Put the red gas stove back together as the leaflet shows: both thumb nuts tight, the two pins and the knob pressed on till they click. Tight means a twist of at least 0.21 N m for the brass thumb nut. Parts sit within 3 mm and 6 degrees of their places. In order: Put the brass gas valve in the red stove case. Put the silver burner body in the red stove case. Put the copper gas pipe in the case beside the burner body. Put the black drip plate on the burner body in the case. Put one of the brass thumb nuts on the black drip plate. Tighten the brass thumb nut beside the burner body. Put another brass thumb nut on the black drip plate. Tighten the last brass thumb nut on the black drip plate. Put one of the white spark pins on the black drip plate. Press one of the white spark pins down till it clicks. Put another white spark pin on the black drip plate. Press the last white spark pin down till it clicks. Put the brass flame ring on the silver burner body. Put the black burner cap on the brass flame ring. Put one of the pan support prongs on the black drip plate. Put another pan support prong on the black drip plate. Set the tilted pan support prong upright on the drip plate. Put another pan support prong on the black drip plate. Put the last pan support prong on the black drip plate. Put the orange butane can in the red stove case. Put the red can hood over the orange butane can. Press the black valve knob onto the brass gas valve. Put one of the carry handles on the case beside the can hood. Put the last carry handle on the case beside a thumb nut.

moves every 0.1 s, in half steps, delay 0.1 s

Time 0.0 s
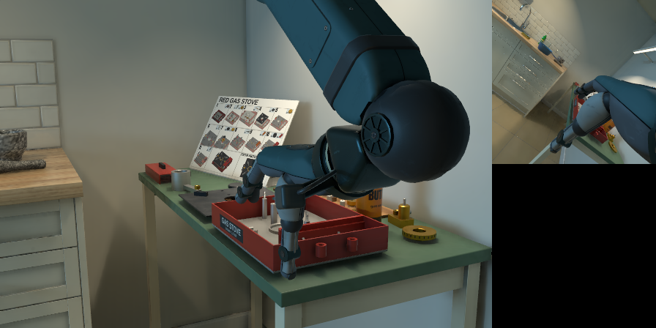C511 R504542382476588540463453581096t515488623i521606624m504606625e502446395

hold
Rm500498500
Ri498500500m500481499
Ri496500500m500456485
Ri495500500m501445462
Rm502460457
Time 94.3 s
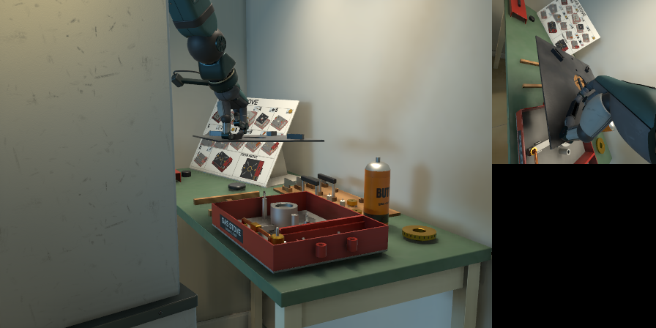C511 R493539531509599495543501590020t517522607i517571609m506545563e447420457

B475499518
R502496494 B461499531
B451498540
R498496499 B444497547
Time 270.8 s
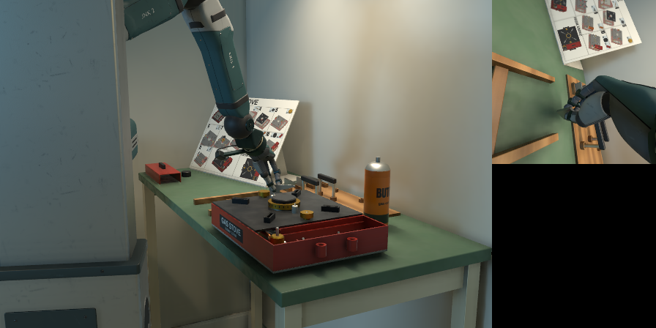C511 R518579592534594499531490594000t514539624i524552625m504555626e467452532

R493466489
R496480492
Rt506523490i496486493
R500500500
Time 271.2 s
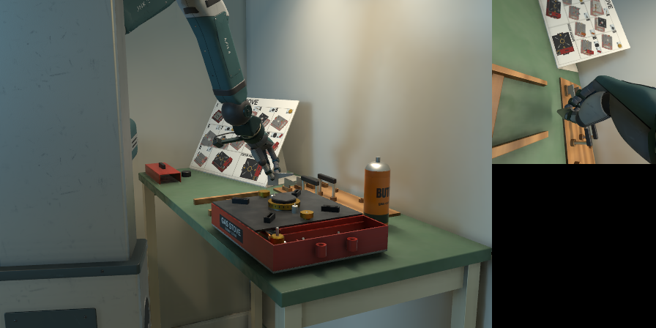C511 R516572591534594498531490594000t514539624i523552625m504555626e466448530

hold
Ri501483493m501493496 B499500501
B491500505
B477500514
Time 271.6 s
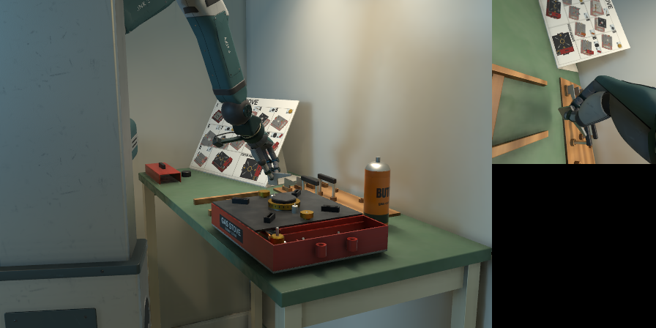C511 R516573591534594498531490595000t516540624i517554625m504552624e465448529

B462499525
R497496495 B452498533
Rt502522490i502482492m500495498 B446498535
B446498533
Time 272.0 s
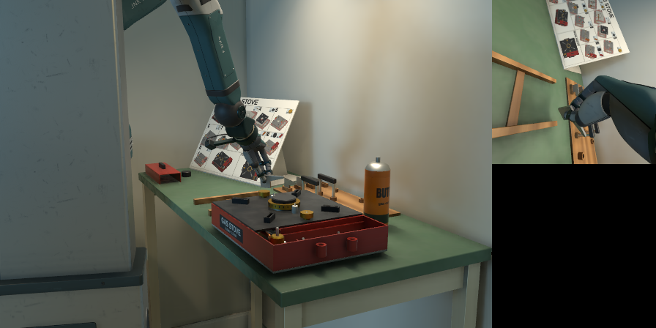C511 R508572580534594501524490597000t517540624i518554626m504552624e462448513

B452498530
Rt500523490i496485493m501493496 B463499523
B477499513
R503502503 B494500507
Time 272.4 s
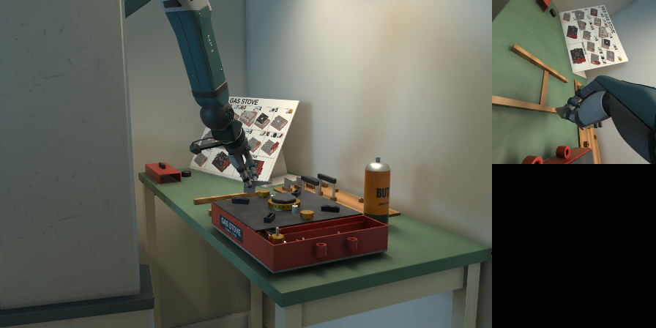C511 R501572568534594504516490598000t518539624i524553625m504554625e460448501

B509500511
B519500521
R497500503 B519500524
B511500514
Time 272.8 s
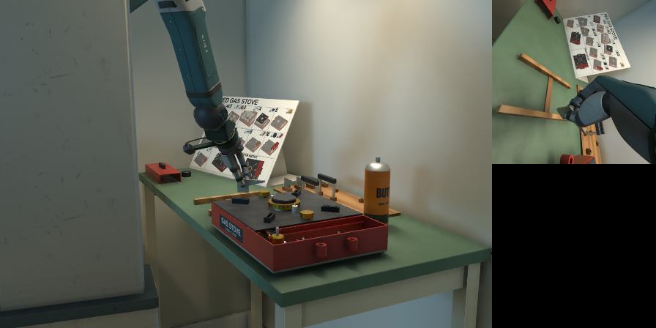C511 R492573576533594505511490599000t517539624i520554626m505553625e454448506

Rt500523490i500483493
R504498495
Ri497485493
Ri493489495m500490495
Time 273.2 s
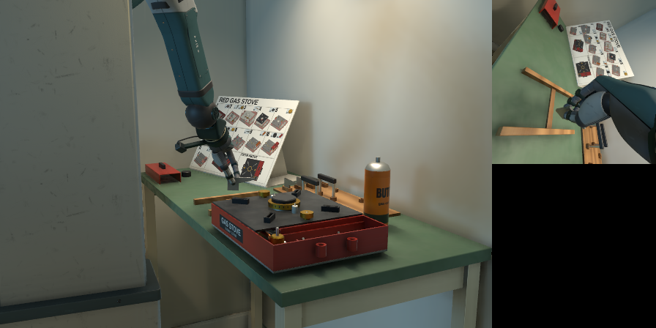C511 R490572577533594506510490599000t516539624i527551625m505555626e454448507

hold
Rt506523491i498487494
hold
hold
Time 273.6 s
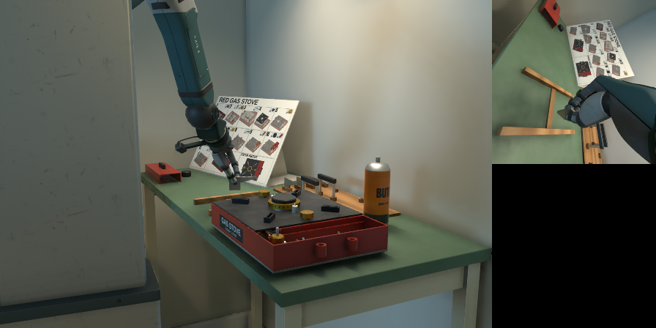C511 R490573578533594506510490599000t513539624i523552625m504556626e454448507

R499480496
R502460486500502500500
R505458459499506502500t507523490i497486494
R505468432499510502500
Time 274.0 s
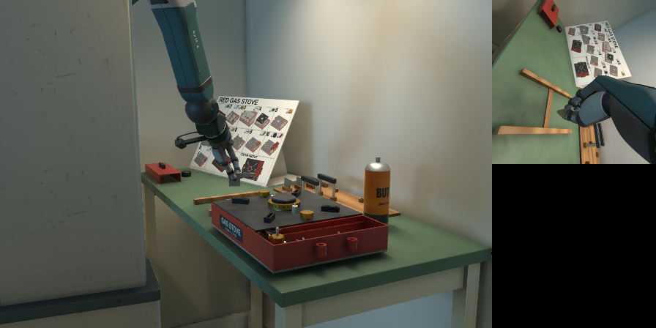C511 R490567575533594506511490599000t513539624i523552625m504556626e453442503

R509482415499512502500
R510494404499514502500
R510500402499516504500
R512500403499516504500
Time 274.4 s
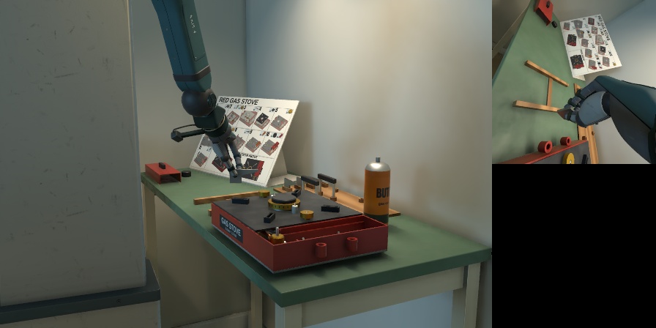C511 R491564556532595503520490597000t514539624i524552626m504555626e454435495

R512500405499516502500
R511500413499516502500
R509500432499514502500t507523490i496485493
R507500452499510502500
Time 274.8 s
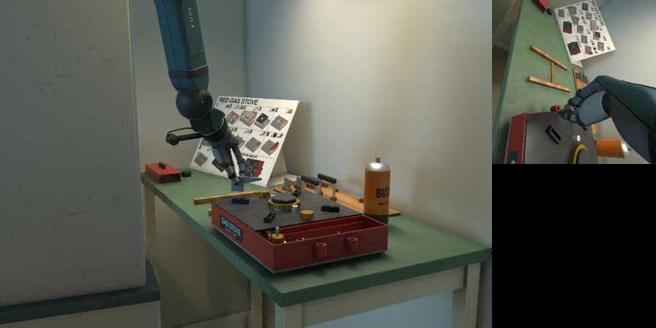C511 R493564537530595499532491594000t514539624i524552626m504555626e456431488

R506500475
hold
hold
Rt508523490
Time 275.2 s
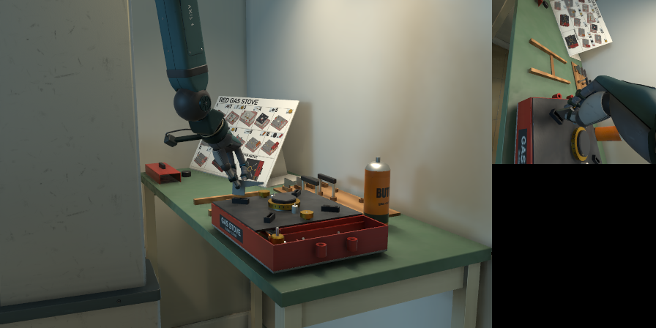C511 R494564533529596498535491593000t515539624i524552626m504555626e457430487

hold
hold
R501504498503500497500i495484492
R499508496506502496500
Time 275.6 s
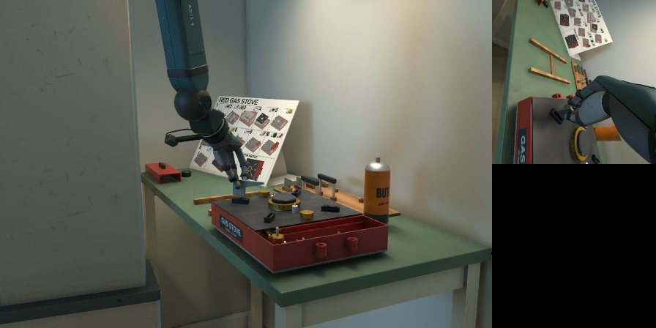C511 R494564533530595498535491593000t515539624i524552626m504555625e457431487

R499512497505502497500
R501514498503500499500
R500510500i492485492
hold
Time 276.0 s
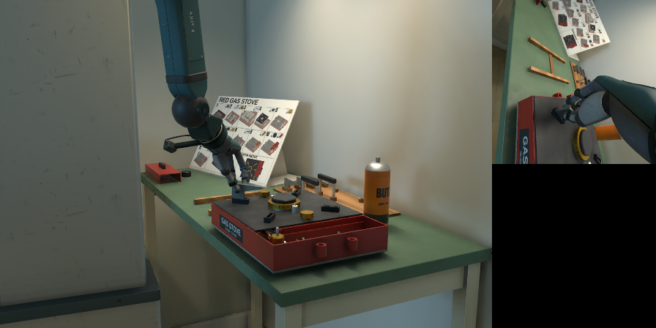C511 R494566532532595501535487593000t517538625i527551625m504554625e459433489

hold
Rt508524489i500486494m500492496
R500504500
R500510500
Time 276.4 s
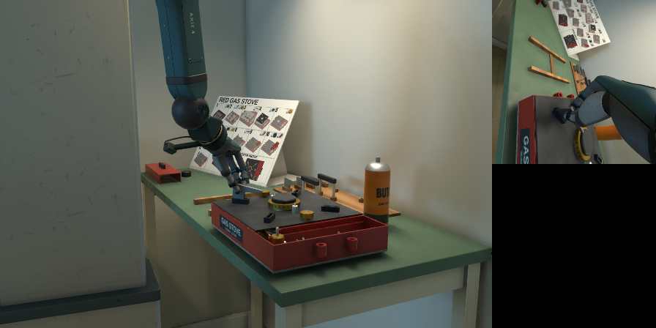C511 R494567532532595501535487593000t517539624i518553625m504553625e459433489

R500516500t505524490m501494497
R500516500
hold
hold
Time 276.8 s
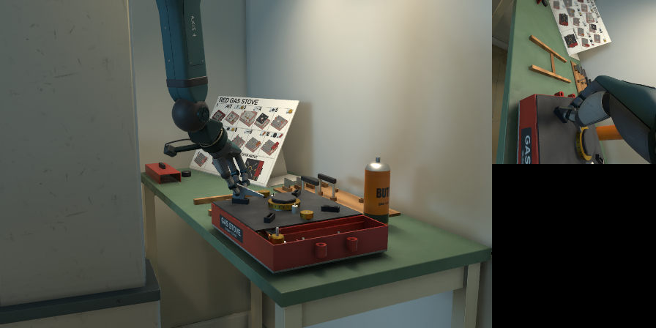C511 R494568532532595501535487593000t518539624i518553625m504553625e460434490

Rt503518493i501488495m500494497
Rt501506498i501496499m500498499
Rt500499500i500501500m500501500
Rt500497500i499503500m500503500
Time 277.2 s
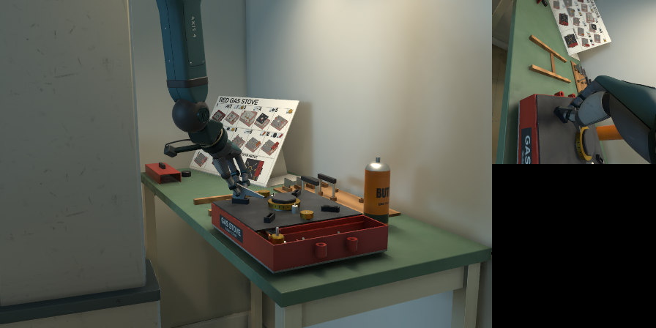C511 R494568532532595501535487593001t517539624i519554626m504554625e460435490

Rt501495500i499505500m500505500
Rt499494500i501507500m500506500
Rt498497500i502505500m500504500
Ri502502500
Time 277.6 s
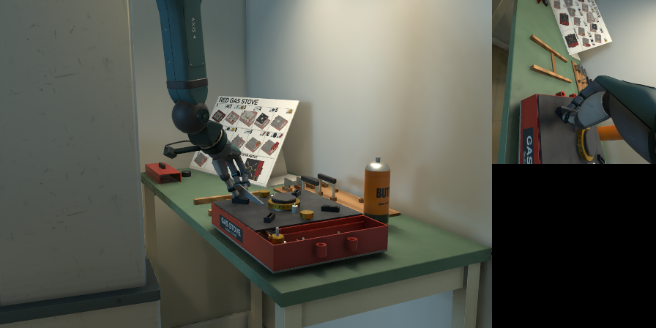C511 R494569532532595501535487593010t518534624i518559626m504559625e460435491

Ri502500500
hold
R500498500
R500482500
R500466500
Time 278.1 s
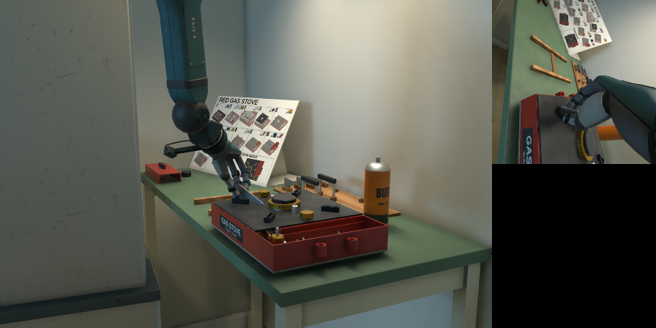C511 R494567532532595501535487593013t516533624i521561626m504561625e459434490

R500460500
R499464497
R500478500
hold
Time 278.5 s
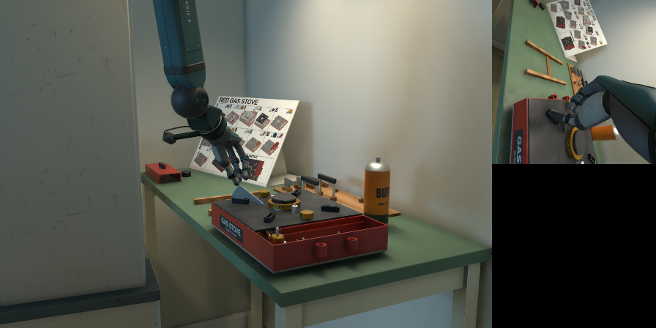C511 R494560532532595501535487593013t516533624i521561626m504561625e455428485

hold
hold
R503498499501508509500t499499500
R504498499500516519500
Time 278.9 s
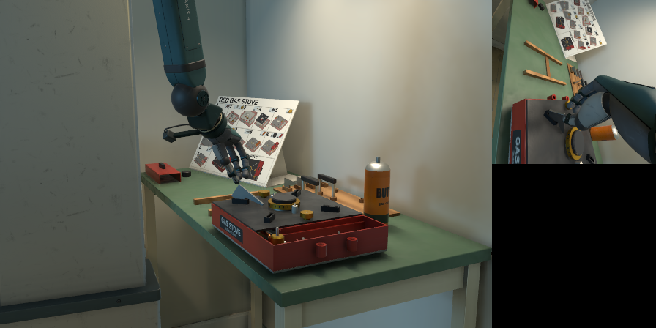C511 R494560532529596500538488592013t516533624i521561626m504561625e455428484

R506496500499526529500
R506496500498534537500
R508496501499544544500
R511496499498552546500
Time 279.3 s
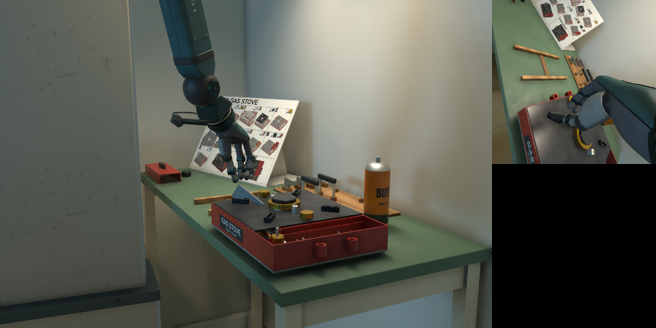C511 R494560532502600495561502579014t515532624i521561626m504561625e455426482

R513496500495556547500
R511496499492556544500
R509498497491558541500
R509498497488560538500
